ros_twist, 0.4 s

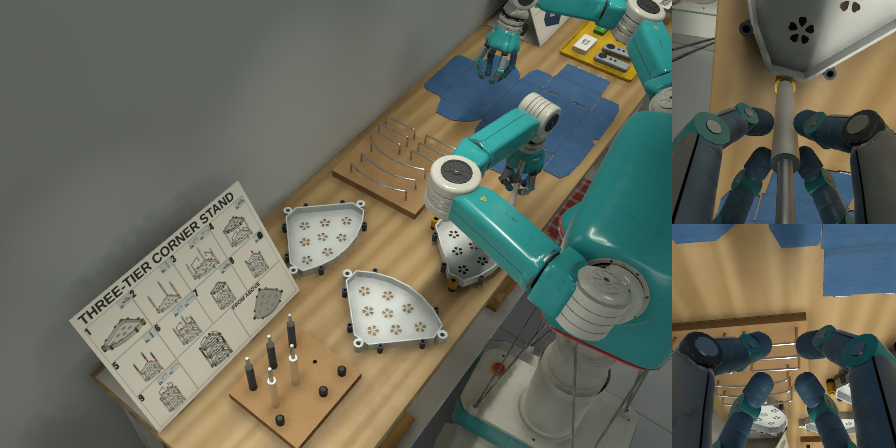R 478 -349 200, 6 30 -95, -57 79 22, 25, tips 0 -19 123, 19 0 123, 0 19 123, -19 0 123. L 291 -107 130, 0 -1 -100, 61 80 -1, 22, tips 0 17 123, 18 0 124, 0 -18 123, -17 0 123. Camera 81 1000 1268, 34 -53 -77, -85 -53 0

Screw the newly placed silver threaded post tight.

right_twist: {linear: {x: 0.000, y: 0.000, z: 0.000}, angular: {x: 0.00, y: 0.00, z: 0.00}}
right_gripper: {position: 0.025}
right_thumb: {thumb_x: 0.000, thumb_y: 0.000, thumb_z: 0.000}
right_index: {index_x: 0.000, index_y: 0.000, index_z: 0.000}
right_middle: {middle_x: 0.000, middle_y: 0.000, middle_z: 0.000}
right_ring: {ring_x: 0.000, ring_y: 0.000, ring_z: 0.000}
left_twist: {linear: {x: 0.000, y: -0.002, z: -0.001}, angular: {x: 0.00, y: 0.00, z: -0.07}}
left_gripper: {position: 0.013}
left_thumb: {thumb_x: 0.000, thumb_y: -0.011, thumb_z: 0.000}
left_index: {index_x: -0.013, index_y: 0.000, index_z: -0.001}
left_middle: {middle_x: 0.000, middle_y: 0.010, middle_z: 0.000}
left_ring: {ring_x: 0.008, ring_y: 0.000, ring_z: 0.000}
